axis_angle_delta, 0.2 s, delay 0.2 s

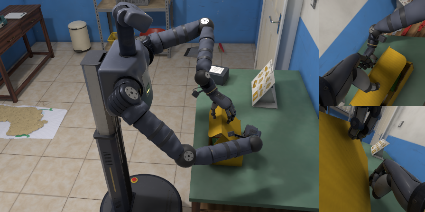R 584 -6 889, -15 42 -90, 28 89 37, 0, tips 21 43 80, 18 44 123, 6 44 74, -10 40 66, -22 39 60. L 467 -8 1010, 6 -2 -100, -89 45 -6, 58, tips 15 -10 124, 21 -82 125, 4 -82 125, -12 -83 122, -28 -85 109. Base. Camera 382 -1200 1987, -14 79 -60, 99 13 -6

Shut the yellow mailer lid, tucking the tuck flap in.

right position: 0.0 0.0 -0.1; rotation: -0.30 0.95 -0.03 0.1; thumb: 0.0 0.1 -0.1; index: 0.0 0.2 0.0; middle: 0.0 0.0 0.0; ring: 0.0 0.0 0.0; little: 0.0 0.0 0.0
left position: -0.4 0.1 -3.3; rotation: -0.46 -0.89 -0.06 9.1; gripper: 5.4; thumb: 0.0 -0.4 -0.1; index: 0.0 0.0 0.0; middle: 0.0 0.0 0.0; ring: 0.0 0.0 0.0
base: 0.0 0.0 0.0
